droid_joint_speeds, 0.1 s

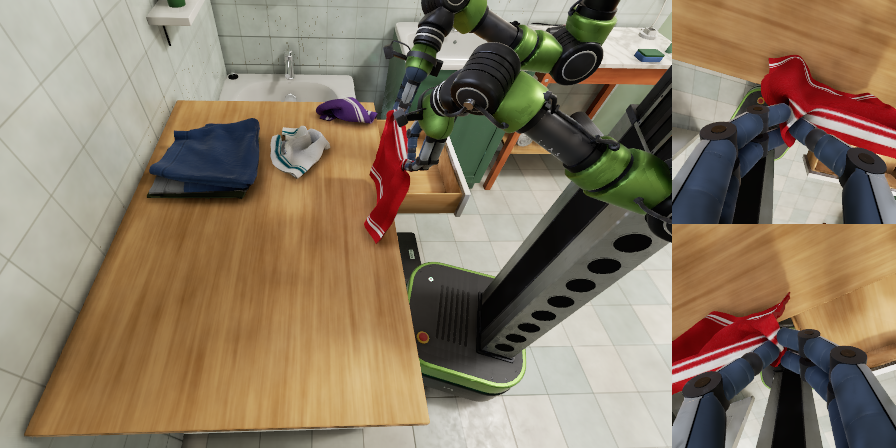R joints -17 -7 122 38 -91 113, 421 -46 1093, 17 5 -98, 0 -100 -5, 0, tips 0 -13 145, 12 2 146, -12 3 147. L joints -8 -23 136 28 -81 128, 362 137 1093, 13 4 -99, 49 -87 3, 0, tips 0 12 144, 12 -3 146, -12 -3 146. Torso joints 833. Base. Camera 380 705 1564, 15 -60 -78, -96 -28 3

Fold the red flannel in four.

[-0.01, 0.04, -0.15, -0.02, 0.01, -0.02, 1.00, 0.000, 0.000, 0.000, 0.000, 0.000, 0.000, 0.000, 0.000, 0.000, 0.03, -0.02, -0.12, 0.03, 0.10, -0.08, 1.00, 0.000, 0.000, 0.000, 0.000, 0.000, 0.000, 0.000, 0.000, 0.000, 0.000, 0.000, 0.000, 0.00]
